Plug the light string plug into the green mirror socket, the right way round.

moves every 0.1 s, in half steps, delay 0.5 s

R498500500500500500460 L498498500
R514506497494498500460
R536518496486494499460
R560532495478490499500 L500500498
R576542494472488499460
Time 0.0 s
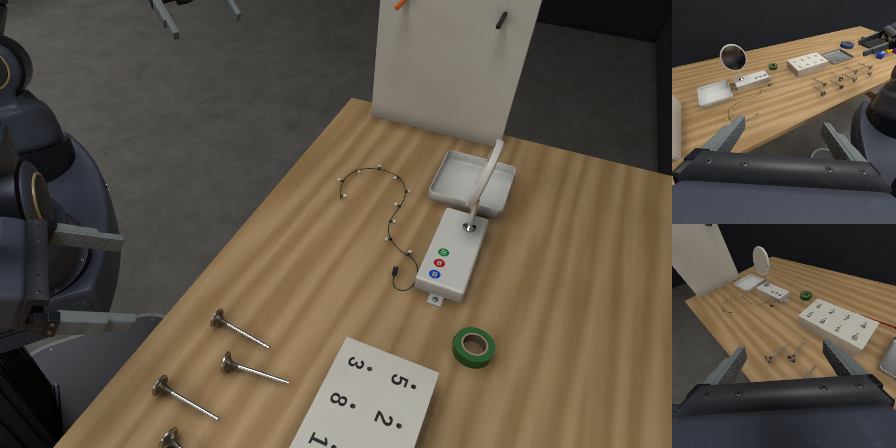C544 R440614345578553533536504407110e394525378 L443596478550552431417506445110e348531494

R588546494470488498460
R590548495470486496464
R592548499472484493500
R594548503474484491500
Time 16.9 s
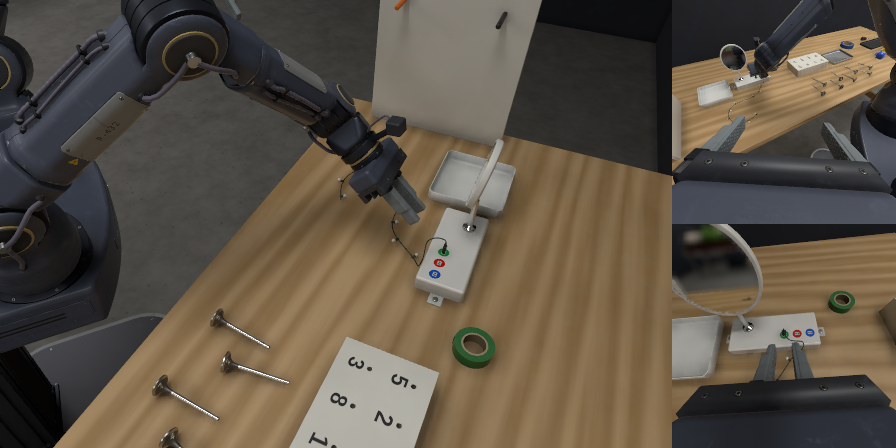C544 R536648410566568469458500409022e455557385 L443596478550552431417506445110e348531494

R498498500
hold
hold
hold
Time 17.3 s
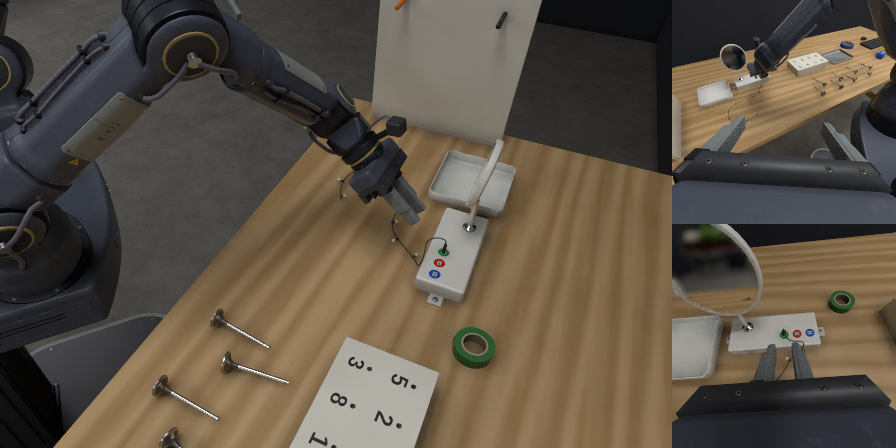C544 R536648410566568469458500409022e456557385 L443596478550552431417506445110e348531494

hold
hold
hold
hold
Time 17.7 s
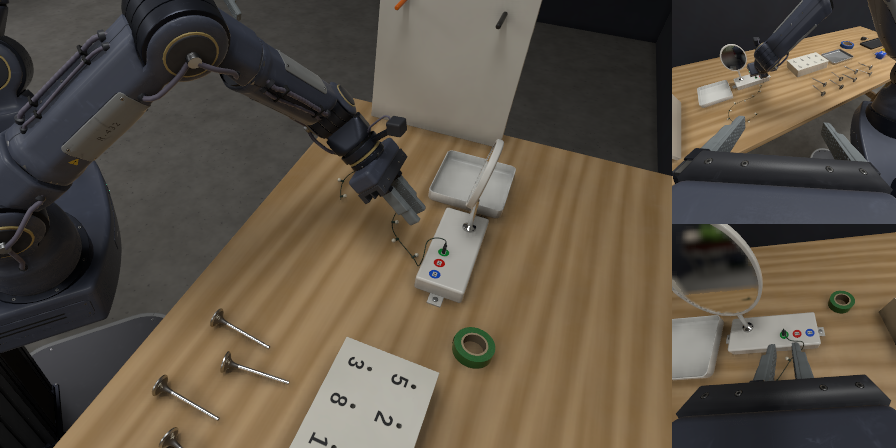C544 R536648410566568469458500409022e456557385 L443596478550552431417506445110e348531494

done
